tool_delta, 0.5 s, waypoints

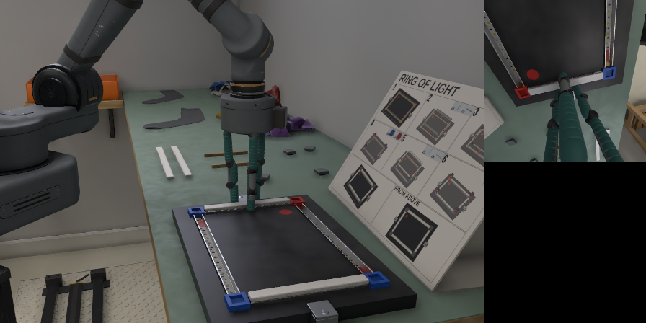R 11 341 851, 0 100 -1, -70 0 -72, 35. Base. Camera 381, 0 30 95, 100 0 0

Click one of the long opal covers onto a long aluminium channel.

R497497475501500500500 B500500500
